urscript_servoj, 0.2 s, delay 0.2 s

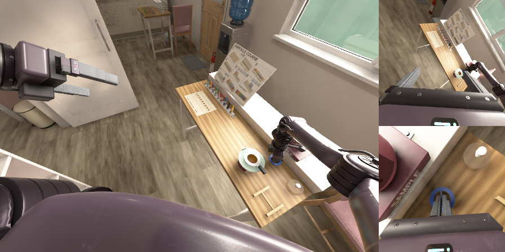R joints 64 27 -90 39 -71 -24 21, 558 -371 49, -4 -34 -94, -99 15 -1, 3. L joints 103 113 -36 144 -82 41 -28, 321 301 575, 66 -31 -69, 3 -90 44, 110. Torso joints 885. Base. Camera 127 21 768, 58 16 -80, 27 -96 0
servoj([1.1173, 0.4707, -1.5715, 0.6723, -1.2364, -0.4234, 0.3654]) # right
rq_move(248) # right
servoj([1.7995, 1.9738, -0.6340, 2.5120, -1.4240, 0.7136, -0.4928]) # left
rq_move(0) # left
set_torso([0.885])
set_base([0.000, 0.000, 0.0000])

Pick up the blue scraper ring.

servoj([1.1997, 0.6435, -1.6242, 1.0226, -1.2717, -0.4548, 0.2992]) # right
rq_move(254) # right
servoj([1.8014, 1.9790, -0.6416, 2.5154, -1.4186, 0.7110, -0.4937]) # left
set_torso([0.887])
set_base([0.000, 0.000, 0.0002])
